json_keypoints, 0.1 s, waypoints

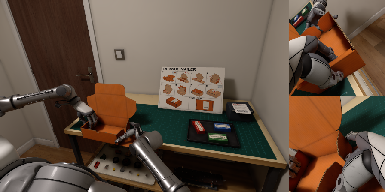R 605 -74 881, -6 95 -31, 99 2 -12, 99, tips 8 -20 128, 23 147 113, 6 43 69, -11 39 109. L 616 144 889, 1 2 -100, 6 100 2, 4, tips 18 -49 132, 25 -68 134, 7 -69 131, -11 -69 129. Base. Camera -43 -444 1419, 86 30 -41, 29 -95 -7
{"right": {"points": [611.7, -187.9, 918.4, 545.7, -75.4, 888.5, 663.4, -72.6, 874.2], "thumb": [7.6, -19.7, 128.3], "index": [23.1, 146.7, 112.9], "middle": [5.7, 43.4, 68.8], "ring": [-11.4, 39.5, 109.1]}, "left": {"points": [614.7, 142.1, 1009.3, 616.5, 155.9, 889.5, 615.2, 132.4, 889.1], "thumb": [18.4, -48.8, 132.4], "index": [24.7, -68.2, 133.7], "middle": [6.7, -69.0, 131.0], "ring": [-11.0, -68.8, 129.0]}, "base": [0.0, 0.0, 0.000]}

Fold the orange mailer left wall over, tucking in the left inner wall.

{"right": {"points": [612.1, -186.6, 905.0, 553.2, -73.1, 877.3, 656.6, -70.9, 863.3], "thumb": [8.1, -15.6, 130.3], "index": [23.1, 145.6, 113.9], "middle": [6.3, 43.0, 68.5], "ring": [-10.3, 35.7, 109.7]}, "left": {"points": [615.3, 130.2, 995.2, 616.2, 148.8, 876.3, 615.1, 128.9, 874.8], "thumb": [23.4, -84.7, 111.5], "index": [22.7, -52.3, 127.8], "middle": [6.6, -66.1, 132.1], "ring": [-11.0, -68.0, 130.1]}}
